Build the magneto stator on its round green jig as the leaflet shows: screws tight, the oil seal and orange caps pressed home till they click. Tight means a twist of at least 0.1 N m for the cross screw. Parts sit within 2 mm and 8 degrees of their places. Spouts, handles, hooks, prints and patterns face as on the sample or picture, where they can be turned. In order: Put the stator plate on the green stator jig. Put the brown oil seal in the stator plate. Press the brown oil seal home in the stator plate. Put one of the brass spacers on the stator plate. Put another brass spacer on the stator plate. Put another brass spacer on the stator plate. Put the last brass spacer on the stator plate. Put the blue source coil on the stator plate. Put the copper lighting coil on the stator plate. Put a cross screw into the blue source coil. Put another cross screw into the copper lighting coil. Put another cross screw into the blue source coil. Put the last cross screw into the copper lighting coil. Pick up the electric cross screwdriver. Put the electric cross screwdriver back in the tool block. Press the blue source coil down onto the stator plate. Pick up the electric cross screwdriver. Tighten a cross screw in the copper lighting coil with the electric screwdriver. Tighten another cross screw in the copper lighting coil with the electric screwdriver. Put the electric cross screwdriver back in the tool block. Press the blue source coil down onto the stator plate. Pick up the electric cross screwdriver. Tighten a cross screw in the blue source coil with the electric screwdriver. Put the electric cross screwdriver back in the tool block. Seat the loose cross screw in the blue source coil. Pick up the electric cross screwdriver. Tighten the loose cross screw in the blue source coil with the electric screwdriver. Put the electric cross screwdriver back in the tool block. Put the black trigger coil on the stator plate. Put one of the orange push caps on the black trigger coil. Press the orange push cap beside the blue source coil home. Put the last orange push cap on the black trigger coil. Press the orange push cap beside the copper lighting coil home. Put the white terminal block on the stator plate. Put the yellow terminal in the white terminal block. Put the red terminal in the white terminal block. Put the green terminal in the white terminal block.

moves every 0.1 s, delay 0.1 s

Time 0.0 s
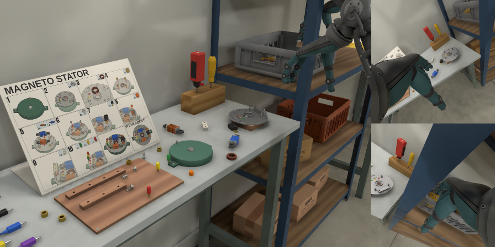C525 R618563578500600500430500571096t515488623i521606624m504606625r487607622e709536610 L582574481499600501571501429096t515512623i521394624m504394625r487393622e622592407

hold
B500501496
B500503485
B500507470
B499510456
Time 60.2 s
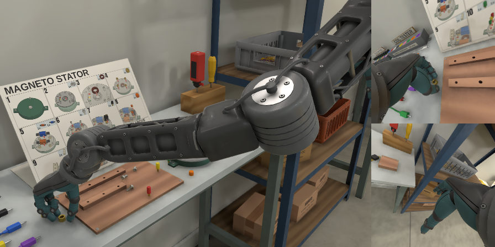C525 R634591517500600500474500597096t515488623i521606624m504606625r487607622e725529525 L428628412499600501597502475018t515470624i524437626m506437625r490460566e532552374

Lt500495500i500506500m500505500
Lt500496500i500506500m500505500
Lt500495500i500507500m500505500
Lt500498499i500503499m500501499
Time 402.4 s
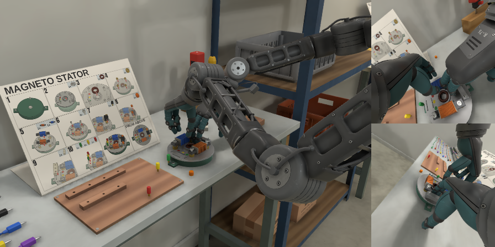C525 R517624500495600498420495440086t515496625i524597625m506598625r490540566e622552522 L495615490505600506574500432030t515475625i523431626m506430626r490460565e545589389

L501501500
hold
Rm496506502 L501501500
hold
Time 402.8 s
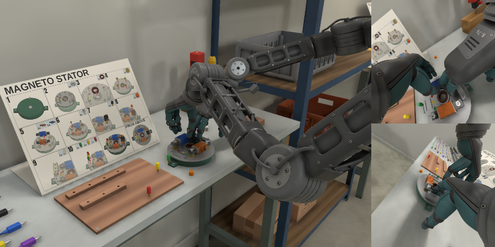C525 R517624500495600498420495440086t515496625i524597625m506598625r490540566e622552522 L495615490505600506574500432030t515475625i523431626m506430626r490460565e545590390

L500502500
L500504500
L500506499
L500507499
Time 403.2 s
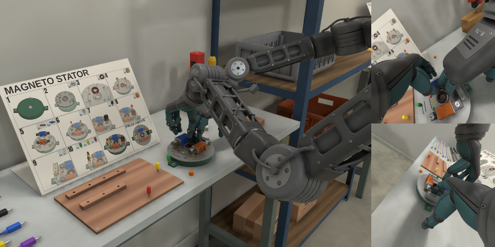C525 R517624500495600498420495440086t515496625i524597625m506597625r490540566e622552522 L495617491505600506574500432030t515475625i523431626m506430626r490460565e546590390

L500508499
L500508499
L500507499
L500505499
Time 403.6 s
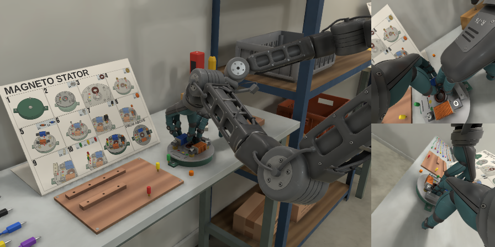C525 R517624500495600498420495440086t515496625i524597625m506597625r490540566e622552522 L495620491505600506574500432030t515475625i523431626m506430626r490460565e546590390

L500503499
L500502499
hold
hold
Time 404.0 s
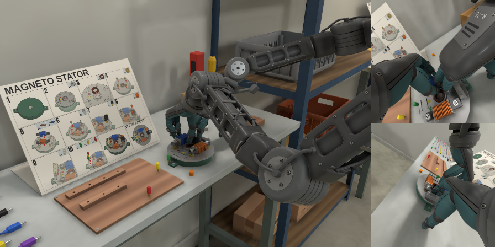C525 R517624500495600498420495440086t515496625i524597625m506597625r490540566e622552522 L495621491505600506574500432030t515475625i523431626m506430626r490460565e546591389

hold
hold
hold
hold
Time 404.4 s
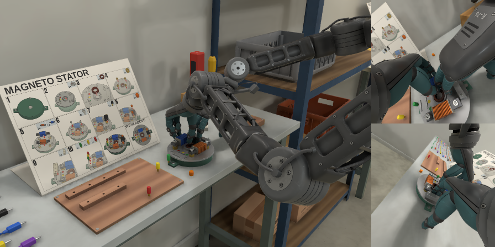C525 R517624500495600498420495440086t515496625i524597625m506597625r490540566e622552522 L495621491505600506574500432030t515475625i523431626m506430626r490460565e546591389

hold
hold
hold
hold
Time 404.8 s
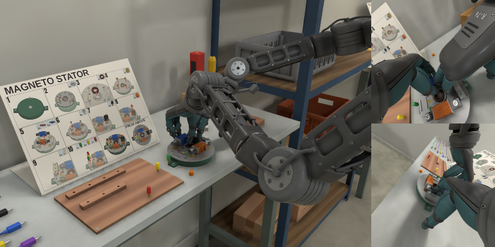C525 R517624500495600498420495440086t515496625i524597625m506597625r490540566e622552522 L495621491505600506574500432030t515475625i523431626m506430626r490460565e546591389

hold
Rm495507501
hold
hold
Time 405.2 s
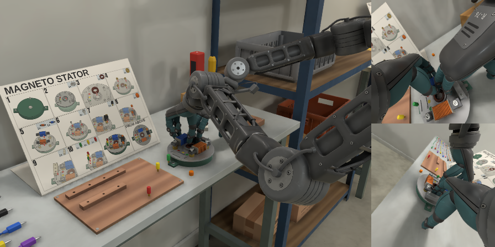C525 R517624500495600498420495440086t515496625i524597625m506598625r490540566e622552522 L495621491505600506574500432030t515475625i523431626m506430626r490460565e546591389

hold
hold
hold
hold
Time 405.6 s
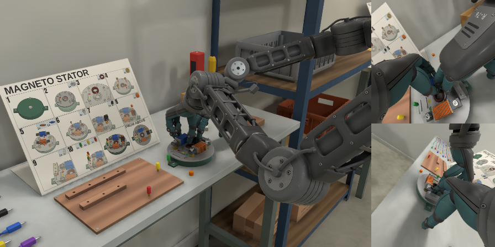C525 R517624500495600498420495440087t515496625i524597625m506598625r490540566e622552522 L495621491505600506574500432030t515475625i523431626m506430626r490460565e546591389

hold
R502515500m496506502
hold
hold
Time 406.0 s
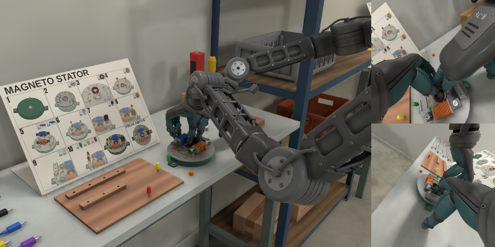C525 R517624500495600498420495440086t515496625i524597625m506598625r490540566e622552522 L495621491505600506574500432030t515475625i523431626m506430626r490460565e546591389

hold
hold
hold
hold
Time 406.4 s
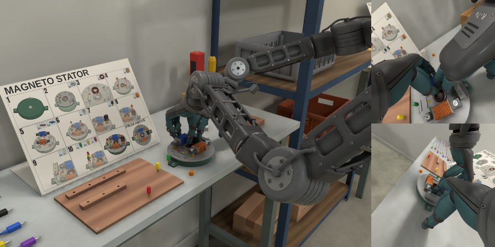C525 R517624500495600498420495440086t515496625i524597625m506597625r490540566e622552522 L495621491505600506574500432030t515475625i523431626m506430626r490460565e546591389

hold
hold
hold
hold
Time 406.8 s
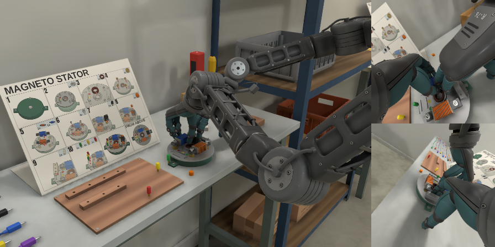C525 R517624500495600498420495440086t515496625i524597625m506597625r490540566e622552522 L495621491505600506574500432030t515475625i523431626m506430626r490460565e546591389

hold
hold
hold
hold
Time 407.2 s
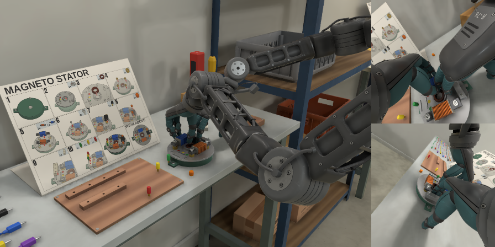C525 R517624500495600498420495440086t515496625i524597625m506597625r490540566e622552522 L495621491505600506574500432030t515475625i523431626m506430626r490460565e546591389

hold
hold
hold
hold
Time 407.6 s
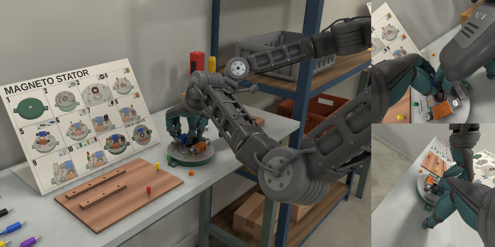C525 R517624500495600498420495440086t515496625i524597625m506597625r490540566e622552522 L495621491505600506574500432030t515475625i523431626m506430626r490460565e546591389

Rm495507502 Lt500493500i500506500m500506500
hold
Lt500493499i500506499m500506499
Lt500498499i500504499
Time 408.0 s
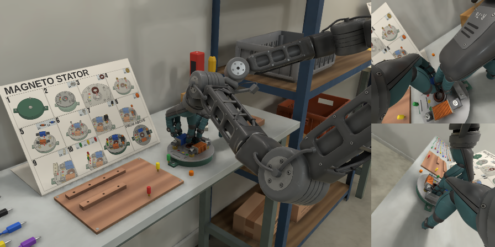C525 R517624500495600498420495440086t515496625i524597625m506597625r490540566e622552522 L495621491505600506574500432021t515472625i523435626m507435626r490460565e546591389

Lt501481494i499509497m499509496r500500499
Lt504465485i498517494m499516493r500500497
Lt506454476i497523491m499522489
Lr500500497
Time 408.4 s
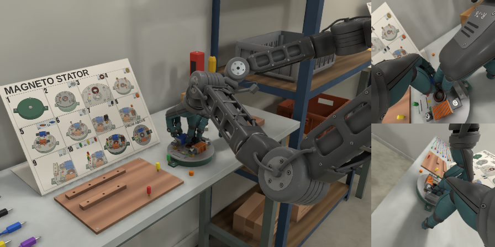C525 R517624500495600498420495440086t515496625i524597625m506597625r490540566e622552522 L495621491505600506574500432018t516469624i524437625m508437625r490460563e546591389

Lr500500497
Lt504456476
Rm496508502 Lr500500497
L501498500
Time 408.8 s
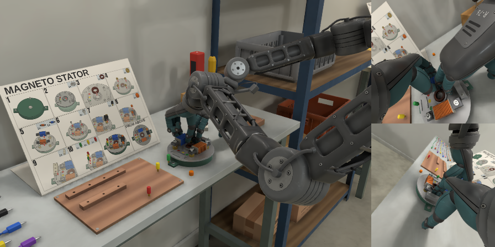C525 R517624500495600498420495440086t515496625i524597625m506597625r490540566e622552522 L495621490505600506574500433017t517469624i526437625m511437625r490460560e546591389

L501497500r500499497
L501496500
Rm496509501 L501495500
L501493501t505456476r500499499
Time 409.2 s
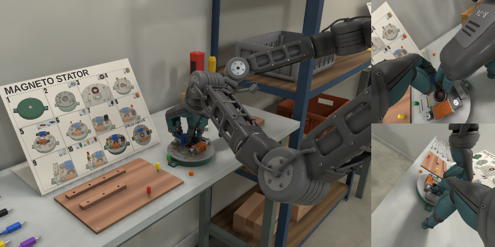C525 R517624500495600498420495440086t515496625i524597625m506597626r490540566e622552522 L495621490505600505574500433017t517469624i526437626m511437625r490459557e546591389

L501492501
hold
Rm495508501 Lt505457476i494523490m494522488r500499499
hold
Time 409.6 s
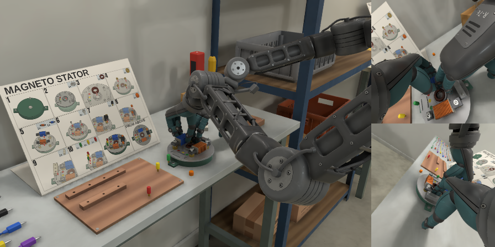C525 R517624500495600498420495440086t515496625i524597625m506598625r490540566e622552522 L495621490505600505574500433017t517469624i525436626m511436625r490458556e546591389

hold
hold
hold
L498493502498500497500
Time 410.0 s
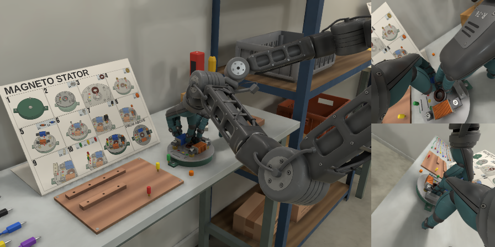C525 R517624500495600498420495440087t515496625i524597625m506598625r490540566e622552522 L495621490505600505574500433017t516469624i523436626m510436625r490457556e546591389

L496492503495499494500
L496492503494497494500
L496492503496495496500
Rm496507501 L500492501502494502500
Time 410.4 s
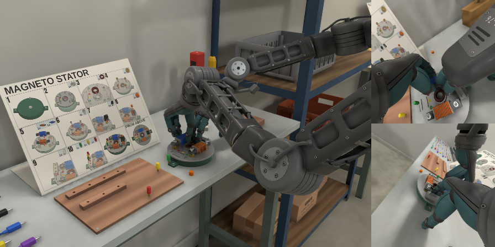C525 R517624500495600498420495440087t515496625i524597625m506598625r490540566e622552522 L495621491513599499576490436018t515470625i523438625m510437624r490457556e545588395

L504492499508496508500t508455475i498520491
L505492496509502510500
L505493494508508509500t507456476i497522491m495521490
Rm496507501 L504493496505512505500
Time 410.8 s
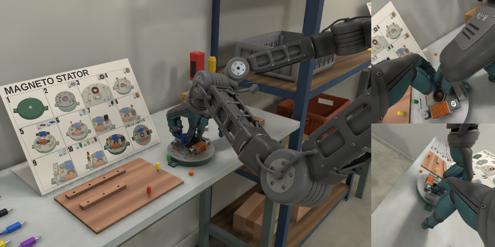C525 R517624500495600498420495440087t515496625i524597625m506598625r490540566e622552522 L496621490500600509575506435017t516467624i524435626m510434626r490457556e548592387

L502493498500511500500
L498493500497506496500
Rm496506502 L496493500495500495500
L497493501496496496500
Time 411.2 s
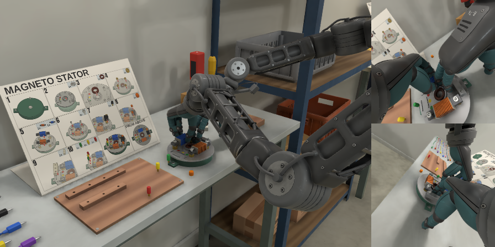C525 R517624500495600498420495440087t515496625i524597625m506599625r490540566e622552522 L496620490504600507570502428017t516467624i522434626m509434626r490457556e545590387

L498493501499494499500
L499493500500495500500
Rm496505502 L499493500e496497500
Le495497500
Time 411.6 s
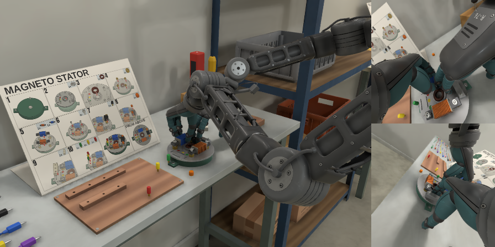C525 R517624500495600498420495440087t515496625i524597625m506598625r490540566e622552522 L496620490505600506574500433017t515467624i522435626m509435626r490457556e545590389

hold
hold
hold
L499495500
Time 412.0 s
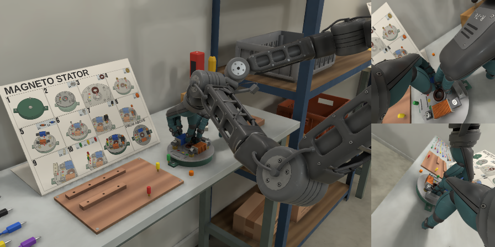C525 R517624500495600498420495440087t515496625i524597625m506598625r490540566e622552522 L496620490505600506574500433017t515467624i522435626m509435626r490457556e545590389

L499497500
L499499500
Rm496505502 L499500499
hold
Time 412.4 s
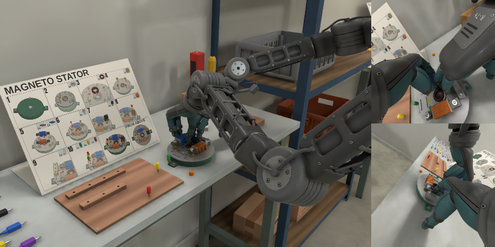C525 R517624500495600498420495440086t515496625i524597625m506598625r490540566e622552522 L496621490505600506574500433017t515468624i522436626m509435626r490457556e545590389

hold
R502514501 Lt503476491i499512496m498512495
R502512501 Lt499500500i500501500m500501500
R502509501 Lt500502500i500498500m500498500
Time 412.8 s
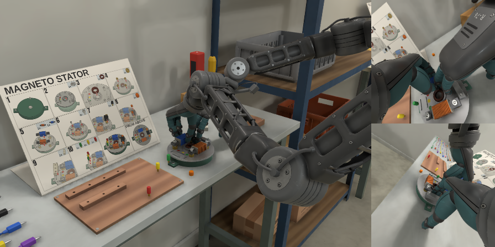C525 R517624500495600498420495440087t515496625i524597625m506598625r490540566e622552522 L495620491505600506574500433019t515469625i522435626m508435626r490457556e545590389

R502506500 Lt500503500i499496500m501496500
R502503500 Lt500510499i500490499m500491499r500501503
R501500500 Lm499492499r500501505
R501500501 Lt500506500i501497500m499497500r500501505
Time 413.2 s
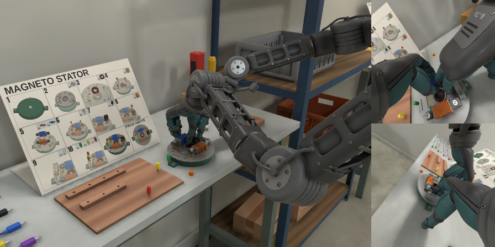C525 R517623500498600499420498440088t515496625i524597625m504600627r490540566e622551522 L495620490505600506574500433036t514478624i522427625m508427625r490458558e545590389

Rm498502500 L500501500t501500500i501502500m498502500r500501506
Rm499500500 Li501503500r500501505
Lr500501504
Rm500499499 Lt500499500
